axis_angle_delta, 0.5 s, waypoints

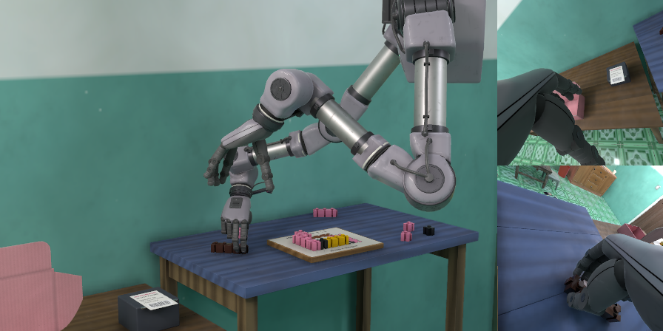R 496 -229 21, 0 0 -100, 1 100 0, 25, tips 15 27 125, 22 67 125, 5 67 125, -11 40 66, -27 38 59. L 393 287 310, 2 2 -100, -95 32 -1, 96, tips 15 12 123, 26 -105 124, 5 -106 125, -16 -106 122, -40 -102 103. Base. Camera 114 1762 611, 18 -97 -18, -98 -18 -1

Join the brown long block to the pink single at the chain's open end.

right position: 0.1 0.0 0.0; rotation: 0.99 0.00 -0.17 0.4; gripper: 0.4; thumb: 0.3 3.3 -1.4; index: -0.1 -1.8 -0.6; middle: 0.0 -1.6 -0.7; ring: 0.0 0.0 -0.3; little: 0.0 0.0 -0.3
left position: 0.0 0.0 0.0; rotation: -0.13 0.06 0.99 0.4
base: 0.0 0.0 0.0
